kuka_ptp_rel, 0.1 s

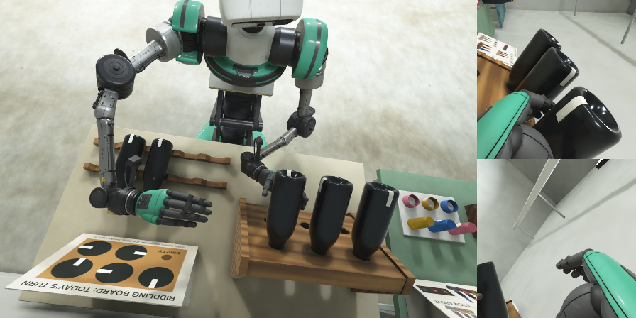R joints 112 34 -118 53 41 73 75, 645 -85 388, 9 93 -37, 6 36 93, 96, tips 15 -11 123, 21 104 125, 4 105 126, -13 105 122, -27 100 104. L joints 34 14 -44 99 88 81 15, 572 145 310, 77 -3 64, -6 -100 2, 96, tips 15 10 123, 21 -106 124, 4 -105 125, -13 -106 121, -27 -102 103. Torso joints 205. Base. Camera 750 -36 950, -40 6 -92, -8 99 10

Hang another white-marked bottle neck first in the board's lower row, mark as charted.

R: PTP_REL {A1 0.17, A2 0.03, A3 0.01, A4 0.05, A5 -0.01, A6 -0.04, A7 0.09}
L: PTP_REL {A1 -1.88, A2 2.66, A3 -2.68, A4 2.86, A5 -2.05, A6 0.29, A7 -0.87}
SET_torso({t1 -0.9})
